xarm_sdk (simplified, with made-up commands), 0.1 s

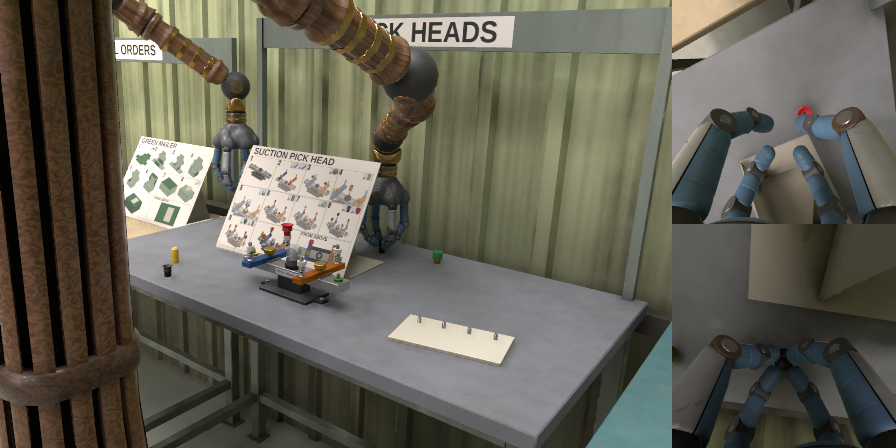R 793 -57 32, 0 0 -100, 55 83 0, 20, tips 0 -21 176, 18 0 175, 0 19 174, -19 0 175. L 686 397 138, 0 0 -100, 93 36 0, 42, tips 0 31 179, 31 0 178, 0 -30 179, -30 0 179. Base. Camera -524 -940 507, 76 60 -26, 63 -78 3
right.set_servo_cartesian([793.0, -57.4, 32.0, 179.9, -0.2, 146.4])
right.set_gripper_position(87)
right.move_thumb(0.0, -21.0, 175.7)
right.move_index(18.5, -0.3, 174.8)
right.move_middle(0.2, 18.7, 174.5)
right.move_ring(-18.5, -0.3, 175.3)
left.set_servo_cartesian([686.0, 396.5, 138.3, -179.9, -0.2, 111.4])
left.set_gripper_position(182)
left.move_thumb(0.0, 31.2, 179.0)
left.move_index(30.6, -0.2, 178.5)
left.move_middle(-0.4, -30.3, 179.0)
left.move_ring(-30.4, 0.1, 178.8)
base.move(0.0, 0.0, 0.0)

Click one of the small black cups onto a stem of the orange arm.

right.set_servo_cartesian([792.7, -57.7, 30.7, 179.9, -0.1, 146.3])
right.set_gripper_position(124)
right.move_thumb(0.0, -26.0, 178.7)
right.move_index(26.5, -0.3, 178.8)
right.move_middle(0.2, 26.7, 179.5)
right.move_ring(-26.5, -0.3, 179.3)
left.set_servo_cartesian([685.8, 396.6, 138.3, -180.0, -0.3, 111.4])
left.move_thumb(0.0, 31.6, 179.0)
left.move_index(31.0, -0.8, 178.7)
left.move_middle(-0.8, -30.7, 179.1)
left.move_ring(-30.4, -0.1, 179.2)
base.move(0.1, 0.0, 0.0)
